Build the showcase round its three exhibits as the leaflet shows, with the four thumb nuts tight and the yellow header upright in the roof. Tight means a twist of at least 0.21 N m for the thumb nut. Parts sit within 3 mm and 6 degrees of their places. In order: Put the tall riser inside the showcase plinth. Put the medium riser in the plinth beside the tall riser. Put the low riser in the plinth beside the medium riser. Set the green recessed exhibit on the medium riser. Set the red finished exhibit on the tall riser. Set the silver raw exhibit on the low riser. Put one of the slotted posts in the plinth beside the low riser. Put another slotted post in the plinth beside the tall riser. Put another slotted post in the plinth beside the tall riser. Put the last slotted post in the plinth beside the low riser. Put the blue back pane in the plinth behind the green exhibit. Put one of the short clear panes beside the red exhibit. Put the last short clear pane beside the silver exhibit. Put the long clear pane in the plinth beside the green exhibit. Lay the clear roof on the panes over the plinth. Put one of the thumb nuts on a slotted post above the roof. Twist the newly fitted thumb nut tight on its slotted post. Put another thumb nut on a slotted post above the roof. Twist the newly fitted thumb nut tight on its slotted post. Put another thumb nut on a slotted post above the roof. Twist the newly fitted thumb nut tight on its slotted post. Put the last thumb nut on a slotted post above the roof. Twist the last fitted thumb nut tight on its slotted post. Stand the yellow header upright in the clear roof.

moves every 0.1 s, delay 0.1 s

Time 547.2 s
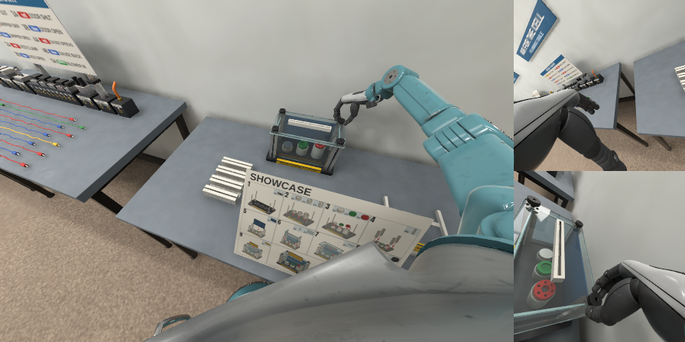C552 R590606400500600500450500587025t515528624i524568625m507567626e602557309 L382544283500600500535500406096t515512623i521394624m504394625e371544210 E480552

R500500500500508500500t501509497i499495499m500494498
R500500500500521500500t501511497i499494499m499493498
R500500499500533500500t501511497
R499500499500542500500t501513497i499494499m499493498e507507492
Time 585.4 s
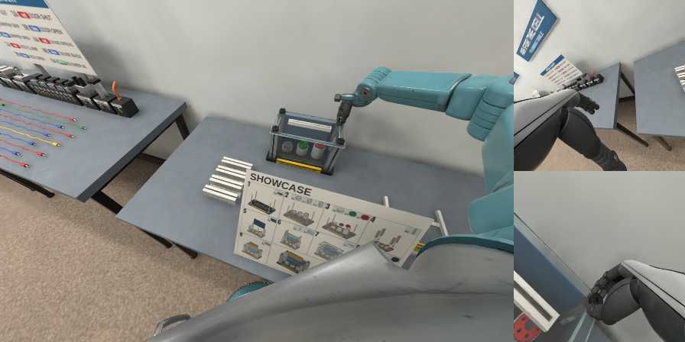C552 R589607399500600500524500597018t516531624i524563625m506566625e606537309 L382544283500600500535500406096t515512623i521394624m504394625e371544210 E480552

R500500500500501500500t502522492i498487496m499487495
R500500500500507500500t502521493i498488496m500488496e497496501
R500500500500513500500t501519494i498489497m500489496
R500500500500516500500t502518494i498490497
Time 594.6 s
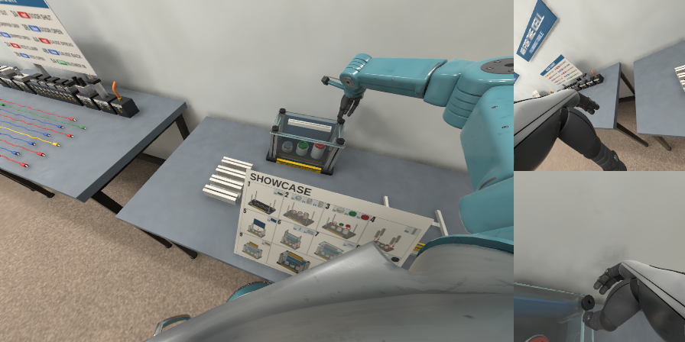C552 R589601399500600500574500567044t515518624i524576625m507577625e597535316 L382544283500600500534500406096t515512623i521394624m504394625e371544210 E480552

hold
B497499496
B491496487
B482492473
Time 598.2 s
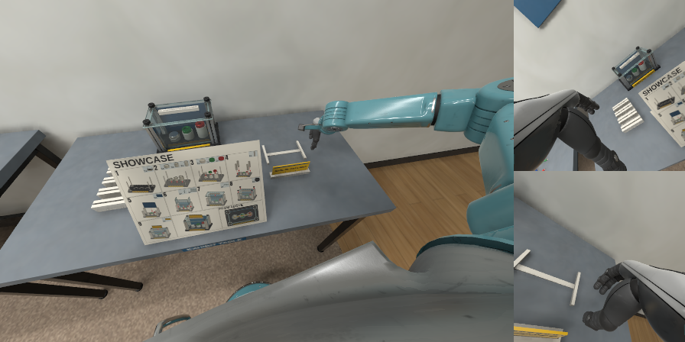C552 R556617376500600504518496598044t515518624i524576625m507577625e605539310 L382544283500600500535500406096t515512623i521394624m504394625e371544210 E480552

R468515478501482500500e494505504
R471515480501483500500e494505504
R474514482501485500500e496505503
R479510485501488500500
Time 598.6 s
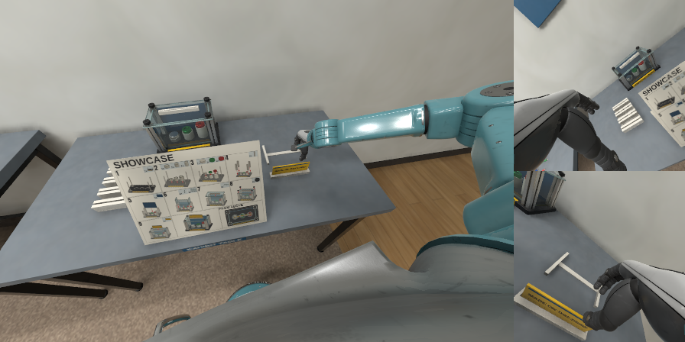C552 R543624368499600506492494600044t515518624i524576625m507577625e604541311 L382544283500600500535500406096t515512623i521394624m504394625e371544210 E480552

R485507489500491500500
R492504494
hold
R500500500500500500500
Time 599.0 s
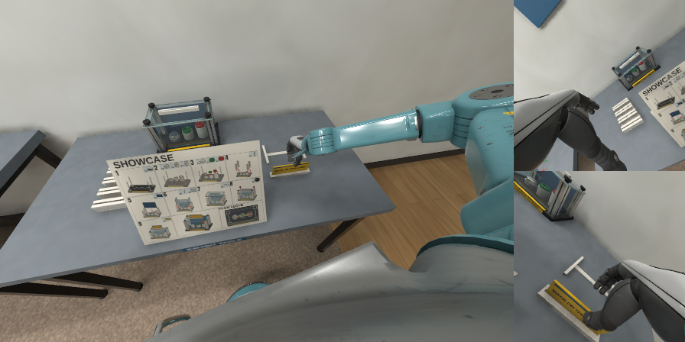C552 R538626363499600506481494598044t515518624i524576625m507577625e602543312 L382544283500600500535500406096t515512623i521394624m504394625e371544210 E480552

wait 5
R499500501
hold
hold
hold
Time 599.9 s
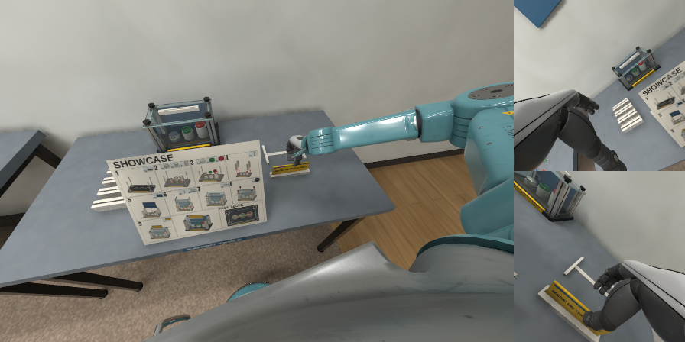C552 R538626364499600506481494598044t515518624i524576625m507577625e602543312 L382544283500600500534500406096t515512623i521394624m504394625e371544210 E480552

R500507499t500505500i500495500m500495500
R500515499t500511500i500489500m500489500
R500520500t500504500i500499500m500499500
R500520500t501514497i499494499m499494498
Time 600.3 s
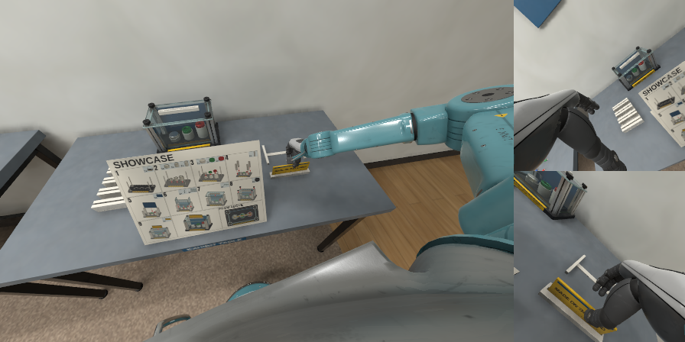C552 R538630364499600506481494598031t515524624i524569625m507570625e601544312 L382544283500600500535500406096t515512623i521394624m504394625e371544210 E480552

R500517500t500501500i500497500m500497500
R500513500t500501501i500496501m500496501
R500507500t500498502i500498501m500497502
Rt501509498i499495499m500496499
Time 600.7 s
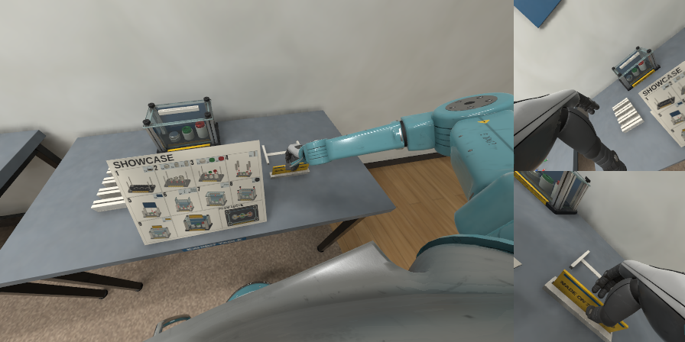C552 R538637364499600506481494598025t515527624i524567626m507567625e599548313 L382544283500600500535500406096t515512623i521394624m504394625e371544210 E480552

Rt500501500i500499500m500498500
hold
hold
Rt500503501i500495500m500495500
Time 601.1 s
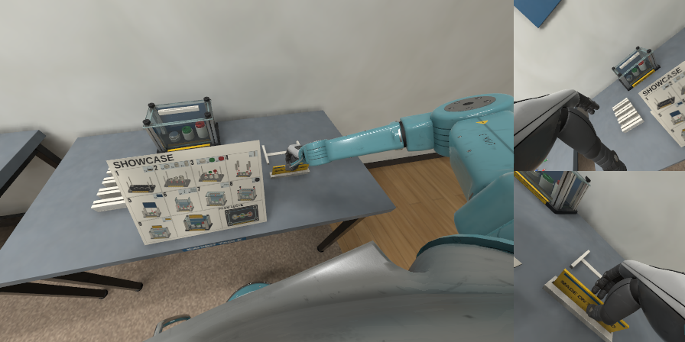C552 R538637364499600506481494598021t515529624i524565626m507565626e599549313 L382544283500600500534500406096t515512623i521394624m504394625e371544210 E480552

Rt500504500i500494500
Rt500505500i500494500m500494500
Rt500505500i500494500m500495500
Ri500494500m500495500
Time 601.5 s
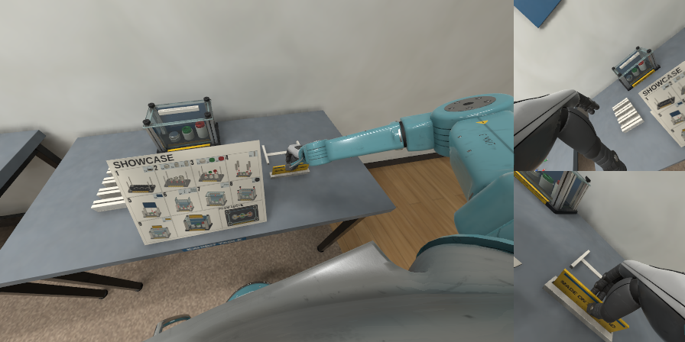C552 R538637364499600506481494598011t515533624i524559626m507559626e599549313 L382544283500600500535500406096t515512623i521394624m504394625e371544210 E480552

Rt500505500i500493500m500494500
Rt500505500i500494500m500494500
Rt500505500m500495500
Rt500504498i499497498m500499498
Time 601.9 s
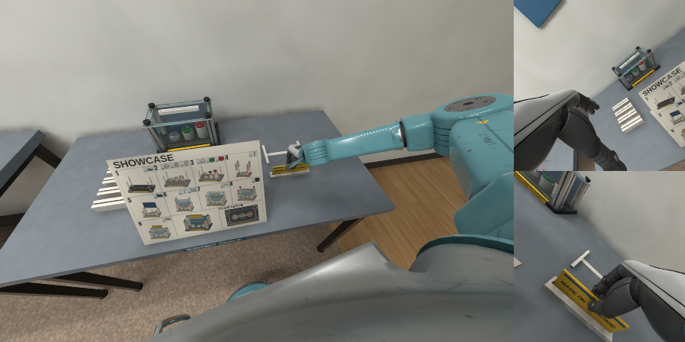C552 R538637364499600506481494598001t515537625i524553627m507553626e599549313 L382544283500600500535500406096t515512623i521394624m504394625e371544210 E480552

Rt501509496i498495497m499497497
Rt501514494i498493496m499495496
Ri498493497
hold
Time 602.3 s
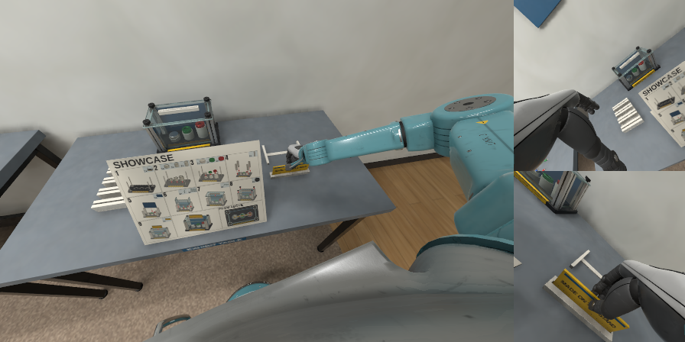C552 R538637364499600506481494598000t515538624i524552625m506553625e599549313 L382544283500600500535500406096t515512623i521394624m504394625e371544210 E480552

R500498500
R500488500e502491500
R499476501e505485499
R497464505e505482499
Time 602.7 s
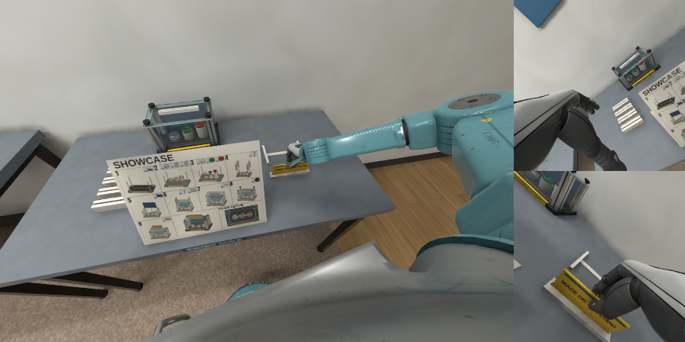C552 R538633364499600506481494598000t515539624i524553625m506553625e599548313 L382544283500600500534500406096t515512623i521394624m504394625e371545210 E480552

R493458509500501500500e504478500
R489456516499505500500
R485458521498510500500
R482457524497512500500
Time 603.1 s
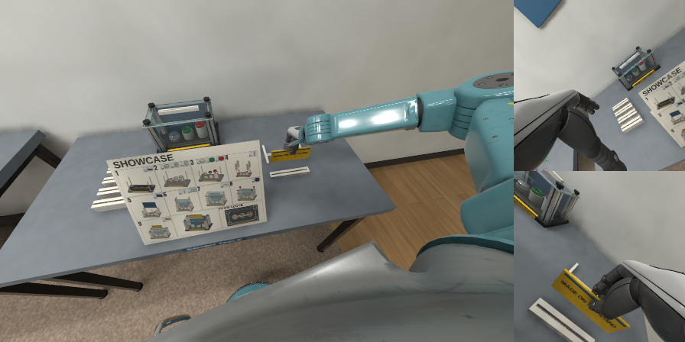C552 R534616369499600505486494599000t515539624i524553625m506553625e600539314 L382544283500600500535500406096t515512623i521394624m504394625e371544210 E480552

R481456525498511500500
R481455526498510499500e473478512
R481455526498510499500e471478511
R482457524499509500500e471482510
